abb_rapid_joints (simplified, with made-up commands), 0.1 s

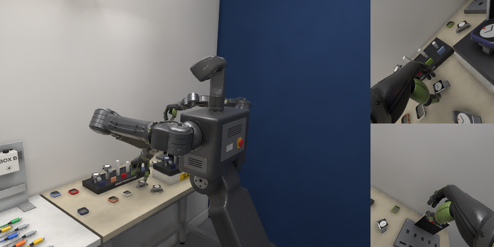R joints 95 74 -86 119 -130 58 -124, 538 -311 286, 37 0 -93, 93 0 37, 16, tips 15 31 125, 24 62 125, 6 62 125, -10 40 66, -22 39 59. L joints 97 19 -123 117 39 -65 108, 428 19 57, 0 0 -100, -98 19 0, 47, tips 15 -16 124, 24 -78 126, 6 -78 125, -10 -40 66, -22 -39 60. Torso joints 471. Base. Camera -532 947 657, 58 -78 -23, -80 -60 3
T_ROB_R: MoveAbsJ [95.5,73.5,-86.0,118.6,-130.2,58.1,-123.6], v10, fine, tool0;
T_ROB_R: g_MoveTo 15.8;
T_ROB_R: Set_thumb [15.2,31.3,124.6];
T_ROB_R: Set_index [23.5,62.0,125.2];
T_ROB_R: Set_middle [6.5,62.2,125.4];
T_ROB_R: Set_ring [-9.9,39.9,66.0];
T_ROB_R: Set_little [-21.6,38.9,59.5];
T_ROB_L: MoveAbsJ [97.1,18.6,-123.5,117.3,39.4,-65.2,108.5], v10, fine, tool0;
T_ROB_L: g_MoveTo 47.0;
T_ROB_L: Set_thumb [14.9,-15.6,124.4];
T_ROB_L: Set_index [24.2,-77.6,125.6];
T_ROB_L: Set_middle [6.3,-77.6,125.0];
T_ROB_L: Set_ring [-9.9,-40.2,65.9];
T_ROB_L: Set_little [-21.6,-38.8,59.7];
Set_torso [470.7];
Set_base [0.0,0.0,0.0];

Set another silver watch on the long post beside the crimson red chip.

T_ROB_R: MoveAbsJ [96.2,73.6,-87.3,118.7,-130.5,57.6,-123.1], v60, fine, tool0;
T_ROB_R: g_MoveTo 16.1;
T_ROB_R: Set_thumb [15.3,31.2,124.6];
T_ROB_R: Set_index [23.5,61.5,125.1];
T_ROB_R: Set_middle [6.5,62.3,125.5];
T_ROB_R: Set_ring [-9.9,39.9,65.9];
T_ROB_R: Set_little [-21.4,38.8,59.5];
T_ROB_L: MoveAbsJ [95.8,18.8,-123.5,116.8,38.1,-65.0,108.2], v60, fine, tool0;
T_ROB_L: g_MoveTo 47.3;
T_ROB_L: Set_thumb [14.9,-14.9,124.4];
T_ROB_L: Set_index [24.3,-78.3,125.6];
T_ROB_L: Set_middle [6.2,-78.1,125.1];
T_ROB_L: Set_ring [-9.9,-40.3,65.2];
T_ROB_L: Set_little [-21.2,-39.2,59.4];
Set_torso [473.7];
Set_base [0.0,-0.1,0.0];
